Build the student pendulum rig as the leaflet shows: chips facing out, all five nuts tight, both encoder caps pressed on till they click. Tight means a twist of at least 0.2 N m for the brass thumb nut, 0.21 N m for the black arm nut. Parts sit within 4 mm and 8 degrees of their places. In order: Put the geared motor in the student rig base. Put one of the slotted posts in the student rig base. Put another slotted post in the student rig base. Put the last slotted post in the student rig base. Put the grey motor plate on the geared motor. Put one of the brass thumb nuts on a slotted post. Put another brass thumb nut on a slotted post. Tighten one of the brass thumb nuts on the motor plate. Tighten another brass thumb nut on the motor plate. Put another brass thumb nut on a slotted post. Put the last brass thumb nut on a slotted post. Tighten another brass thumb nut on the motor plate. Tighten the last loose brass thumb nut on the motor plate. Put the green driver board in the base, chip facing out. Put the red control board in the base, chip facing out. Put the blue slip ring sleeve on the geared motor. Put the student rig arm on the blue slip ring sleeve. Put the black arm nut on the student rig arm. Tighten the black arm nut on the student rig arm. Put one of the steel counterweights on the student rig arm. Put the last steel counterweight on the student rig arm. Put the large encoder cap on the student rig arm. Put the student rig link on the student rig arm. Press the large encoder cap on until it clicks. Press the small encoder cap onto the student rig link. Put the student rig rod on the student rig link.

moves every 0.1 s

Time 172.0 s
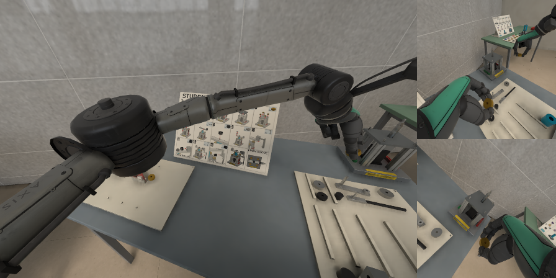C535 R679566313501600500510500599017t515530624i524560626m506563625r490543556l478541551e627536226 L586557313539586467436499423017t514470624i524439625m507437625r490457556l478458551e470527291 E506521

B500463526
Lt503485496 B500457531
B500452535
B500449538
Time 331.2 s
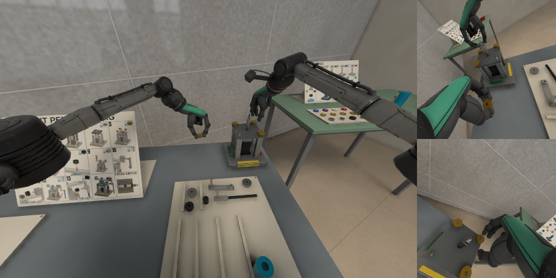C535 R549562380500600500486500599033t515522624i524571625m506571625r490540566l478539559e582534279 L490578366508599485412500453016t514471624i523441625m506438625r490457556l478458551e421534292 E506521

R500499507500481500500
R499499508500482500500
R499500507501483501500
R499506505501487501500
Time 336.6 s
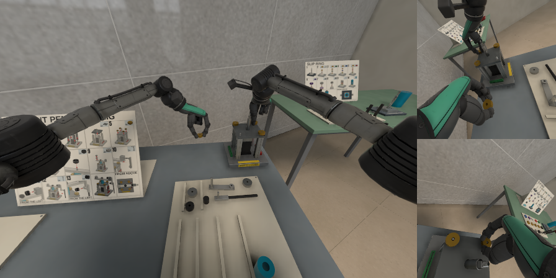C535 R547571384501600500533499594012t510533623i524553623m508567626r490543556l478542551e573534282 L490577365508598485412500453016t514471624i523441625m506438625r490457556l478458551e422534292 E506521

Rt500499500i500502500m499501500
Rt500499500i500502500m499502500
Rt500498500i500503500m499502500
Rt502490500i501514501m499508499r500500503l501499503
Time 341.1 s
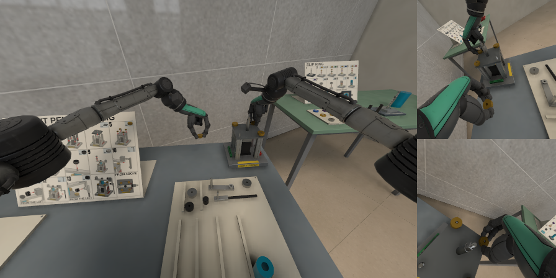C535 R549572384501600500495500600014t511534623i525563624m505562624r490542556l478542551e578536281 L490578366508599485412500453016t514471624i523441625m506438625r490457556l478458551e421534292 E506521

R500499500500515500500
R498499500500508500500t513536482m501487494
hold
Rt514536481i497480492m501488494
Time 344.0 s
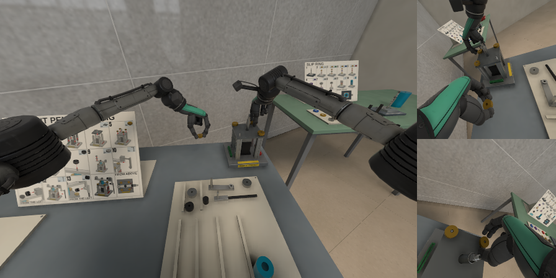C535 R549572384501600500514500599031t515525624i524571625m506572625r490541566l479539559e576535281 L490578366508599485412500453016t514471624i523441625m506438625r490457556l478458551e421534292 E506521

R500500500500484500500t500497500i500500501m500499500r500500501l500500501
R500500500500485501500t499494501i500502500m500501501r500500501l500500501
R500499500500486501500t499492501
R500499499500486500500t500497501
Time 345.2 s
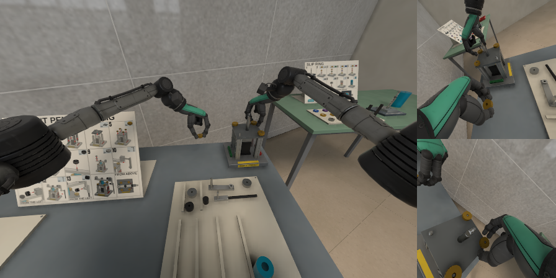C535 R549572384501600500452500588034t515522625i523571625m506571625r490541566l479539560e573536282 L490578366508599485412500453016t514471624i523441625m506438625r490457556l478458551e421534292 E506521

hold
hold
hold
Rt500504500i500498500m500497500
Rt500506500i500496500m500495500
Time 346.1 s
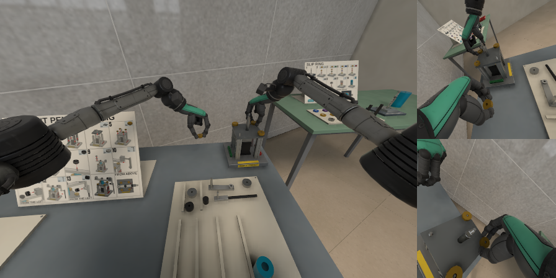C535 R549572384501600500453500588021t515530625i523566625m506566626r490541566l479539560e574536282 L490578366508599485412500453016t514471624i523441625m506438625r490457556l478458551e421534292 E506521

Rt500499499i500496500
Ri500495500
Rt500501500i500498500
R500499500500505500500t501516496i499493498m500493497r500500499l500500499
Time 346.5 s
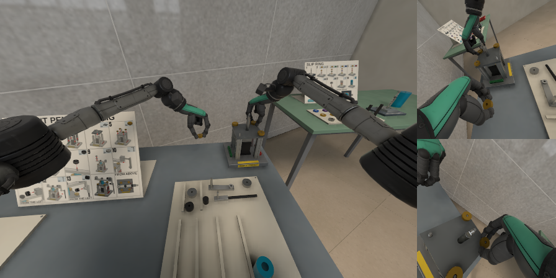C535 R549572384501600500454500589020t515529624i524562626m506566626r490541566l479539560e574536282 L490578366508599485412500453016t514471624i523441625m506438625r490457556l478458551e421534292 E506521

R501499500500510500500t502525492i498489496m500488495r500500497l501500497
R502499500500513500500t502522493m500490496
R503499500500513499500t503524491i498489495m499488495r500500497l501501497
R503499501501514499500t505528489i498487495m499486494r500500497l501500498e508496498
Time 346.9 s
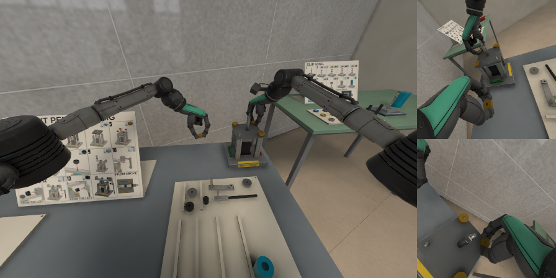C535 R549572384501600500468501595016t513532624i524561625m507565625r490540563l479540557e577537281 L490578366508599485412500453016t514471624i523441625m506438625r490457556l478458551e421534292 E506521

R504499501501516500500t506531486i498486494m499484493l500500498
R504499500500517500500t507535484i497484494m499483493r500500497l500500498
R504499501500516500500t509538481i496483493m499481492l500500498
R504499501500510499500m499481491r500501497l500501498
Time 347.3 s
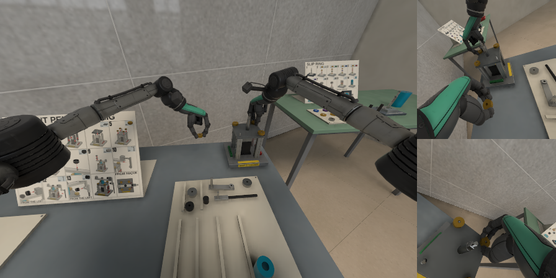C535 R549572384501600500490500599014t510533624i525560625m506565625r490540560l479540554e579536281 L490577366508599485412500453016t514471624i523441625m506438625r490457556l478458551e421534292 E506521

Rt512537481i496483493l500501498
Rr500501498l500501498
hold
R505499501500502500500
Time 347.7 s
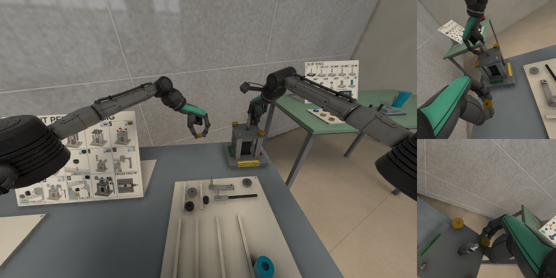C535 R549572384501600500492500600014t510533623i525560625m506565625r490541557l478541552e579535281 L490577366508599485412500453016t514471624i523441625m506438625r490457556l478458551e421534292 E506521

R505499501500508500500t513537481r499501499l500501499
R505499501500514500500
R505499501500516500500t514537481i495482492m499480491
R505499501500514499500
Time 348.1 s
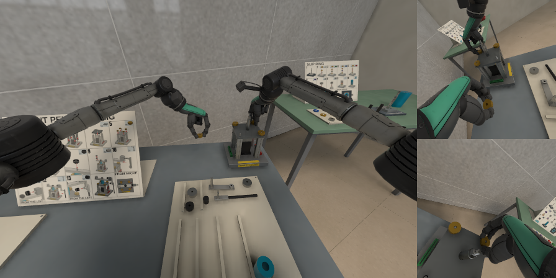C535 R549572384500600500509500600013t509533623i526559625m506565625r490542556l478542551e578535281 L490577366508599485412500453016t514471624i523441625m506438625r490457556l478458551e421534292 E506521

R505499501500512499500t516537480r500501499
R506499500500511499500
R506499500500508500500t518538480
hold
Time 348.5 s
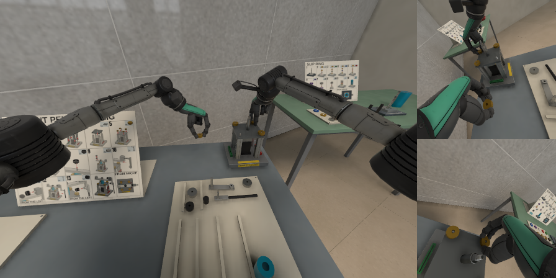C535 R549572384501600500519500598013t509534623i526559624m507565625r490543556l478542551e576534281 L490577366508598485412500453016t514471624i523441625m506438625r490457556l478458551e421534292 E506521

hold
R506499500500502499500t515529487i496486494m499484493 L510496498501496501500
Rt505510497i498495498m499494498 L520492497501492502500
R504499501t500499500i500501500m500501500 L529489495502487503500t501487497i499504499m500509496
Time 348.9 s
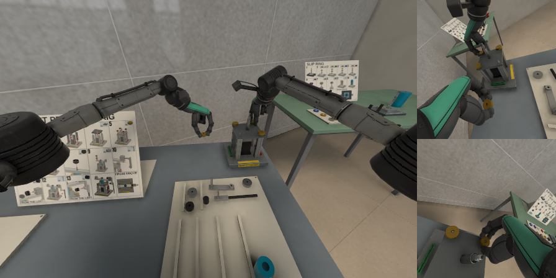C535 R549572384501600500520500598015t509533623i527559625m506566625r490543556l478542551e576534281 L495576365507599486416499446016t514471624i523441625m506438625r490457556l478458551e422533292 E506521

R503498501i499502500m500501500 L535487494503484503500t501488497e508479501
R503488500t501499500i499502500m500502500 L539485494503483503500t501487497
R503479498500501501500t501499500i499502500m500503500 L540485494503483504500t501485497m500510496
R509479491501499505500t501494500i499504500m500506500r500499501l500499501 L540486493503482504500t501484496i500505499
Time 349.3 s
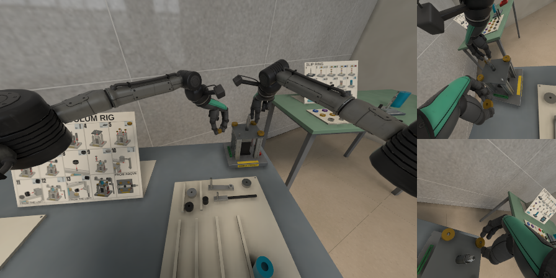C535 R549567384500600500521500598020t510530624i526562625m506569625r490543556l478542551e575533282 L511570363504600492432497427016t515471625i523441625m506438625r490457556l478458551e427525293 E506521

R520486482501498510500t503490500i499509500m500508500r500499502 L540485493503482504500t501483495m500510495
R530501474502497514500t504492501m500505500r500500505l501498505e556511475 L540486494503482504500t500486496
R534513470502497516500i498505501m500501500r500499504l501499504 L537489495503483504500t500484495i499505498
R535520468502496517500t502499501i499502501m500498500r500498507l501499506 L527500495503488503500t500483495e528489498
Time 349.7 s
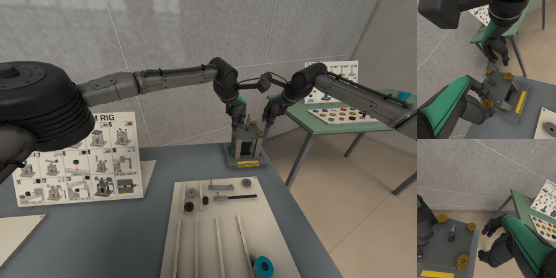C535 R561568373480598503517500599036t513521624i524571625m506574625r490541561l478540555e595537272 L526566361500600497452497412016t515471625i524442625m507438625r490457556l478458551e442517293 E506521

R533519468502496518500i499501500r500499505 L515511497502493501500t500485496i499504498e516496499
R532519469502496518500t501500500r500499504l500499504 L505511499t500488497i499503499m499508497
R530517472502496516500m500499500r500500502 L500504500500499500500
R526515476502497514500
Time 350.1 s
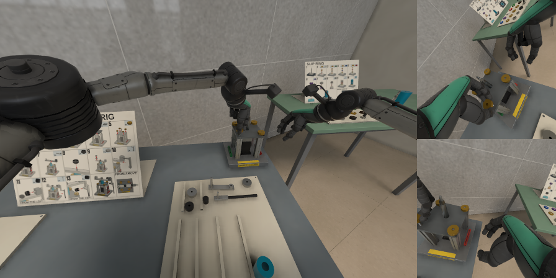C535 R573575361458591505511500599036t514521625i524572625m506572625r490540566l478539560e613545255 L529569361499600498456498410016t515471625i523441625m506438625r490457556l478458551e446515293 E506521

R520512481501498511500
R512507490500499506500
hold
R499499500
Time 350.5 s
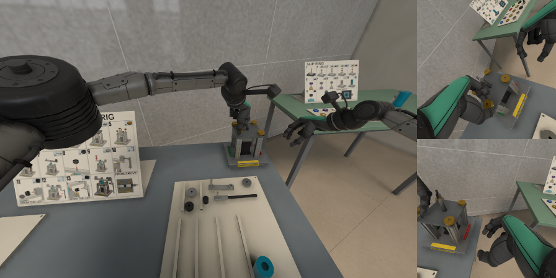C535 R577578357451587505510500599035t514521625i524572625m506572625r490540566l478539560e617548249 L529569361499600498456498410016t515471625i523441625m506438625r490457556l478458551e446515293 E506521

hold
hold
hold
L500499499
hold
L500499499
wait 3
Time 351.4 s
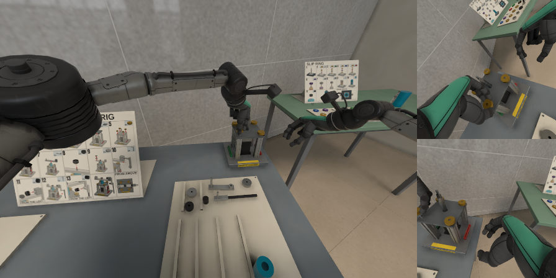C535 R577578357451587505510500599035t514521625i524572625m506572625r490540566l478539560e617548249 L529569360499600498456498410016t515471625i523441625m506438625r490457556l478458551e446515293 E506521

L501501501501500501500
L501502501
L502504501501500501500
L501504501501500501500
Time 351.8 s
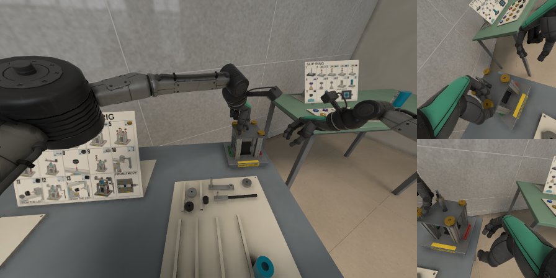C535 R577578357451587505510500599035t514521625i524572625m506572625r490540566l478539560e617548249 L529570361498600499456498410016t515471625i523441625m506438625r490457556l478458551e447516293 E506521

L501505500
L500505500
L500504500
hold
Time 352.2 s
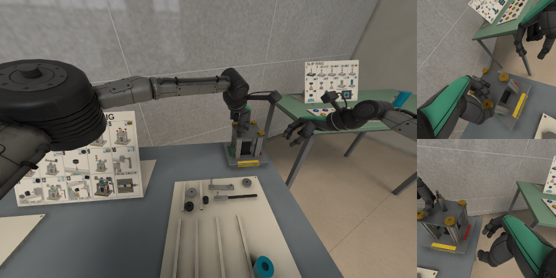C535 R577578357451587505510500599035t514521625i524572625m506572625r490540566l478539560e617548249 L529572361497600500456498410016t515471625i523441625m506438625r490457556l478458551e448517293 E506521

hold
hold
L500500499
L499502499t500491498i500503500m500506498
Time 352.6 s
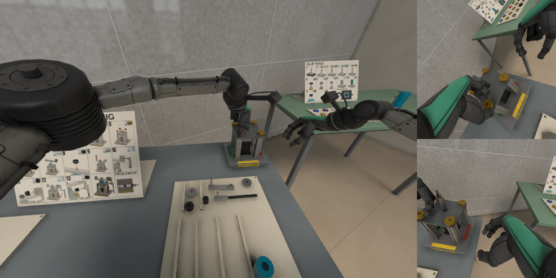C535 R577578357451587505510500599035t514521625i524572625m506572625r490540566l478539560e617548249 L529572361497600500456499410016t515471625i524441625m506437625r490457556l478458551e448517293 E506521

L497501499499500499500t500497499i500501500m500502499
L495499499499500498500t500501500i500499500m500499500
L495499500499500498500t500502500
L494500501t500503500i499499499m500499499
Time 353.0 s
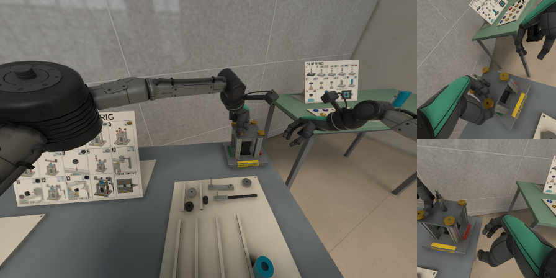C535 R577578357451587505510500599035t514521625i524572625m506572625r490540566l478539560e617548249 L528572361500600499456499410020t515472625i524438626m506435626r490457556l478458551e445517293 E506521

L491500503t500503500i499499499m500499499
L488500503t500505500i499495499m500495500r500501501l500501501
L484500499t500505500i499493499m500493500r500501502l501503503
L486500493i499494499m500496500r500502506l500501504
